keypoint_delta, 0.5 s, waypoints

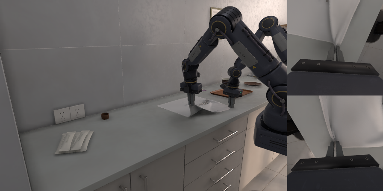R 566 417 1173, 0 100 0, -46 0 89, 6. L 262 337 1016, 9 99 10, 70 0 -71, 7. Base. Camera 430, -1 27 96, 100 3 0

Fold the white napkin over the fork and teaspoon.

R504490507494499504497499494 L500500500497500504503500497 B500500500
